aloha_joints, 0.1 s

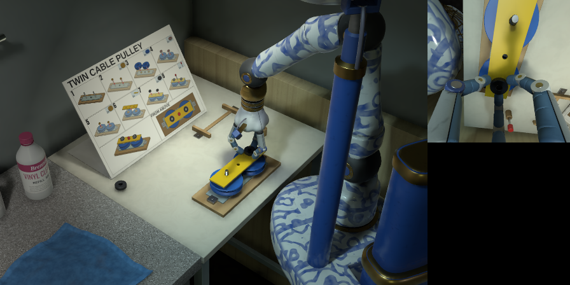R joints -25 2 8 133 0 45 22, 313 166 85, 0 0 -100, 98 20 0, 32, tips 0 -24 145, 21 12 145, -21 12 145. Torso joints 521. Base. Camera -831 706 1130, 73 -28 -63, -35 -94 0
[-0.438, 0.027, 0.141, 2.321, -0.002, 0.792, 0.383, 0.22, 0.000, -0.024, 0.145, 0.021, 0.012, 0.145, -0.021, 0.012, 0.145, 0.521, 0.000, 0.000, 0.000]

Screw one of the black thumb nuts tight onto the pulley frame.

[-0.424, 0.029, 0.155, 2.319, -0.002, 0.792, -0.131, 0.22, 0.000, -0.024, 0.145, 0.020, 0.012, 0.145, -0.019, 0.012, 0.145, 0.521, 0.000, 0.000, 0.000]
